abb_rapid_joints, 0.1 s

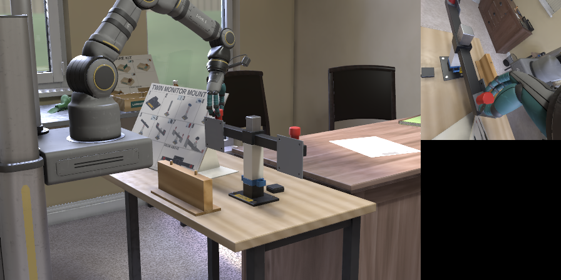R joints -13 31 -7 91 -7 81 157, 453 11 228, 18 10 -98, -83 -51 -21, 27, tips 13 19 105, 21 59 105, 5 59 105. Torso joints 590. Base. Camera -487 -1387 514, 53 82 -22, 84 -55 -2
MoveAbsJ [-12.9,30.7,-7.2,91.2,-7.1,80.8,157.1], vmax, fine, tool0;
g_MoveTo 27.1;
Set_thumb [12.7,19.0,104.7];
Set_index [20.8,58.7,105.2];
Set_middle [4.6,58.9,105.3];
Set_torso [589.7];
Set_base [0.0,0.0,0.0];

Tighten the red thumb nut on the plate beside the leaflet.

MoveAbsJ [-14.0,25.1,-4.6,99.4,-19.0,71.6,135.3], vmax, fine, tool0;
g_MoveTo 35.8;
Set_thumb [12.6,14.7,104.7];
Set_index [20.8,62.2,105.1];
Set_middle [4.6,63.7,105.3];
Set_base [0.1,0.2,0.0];
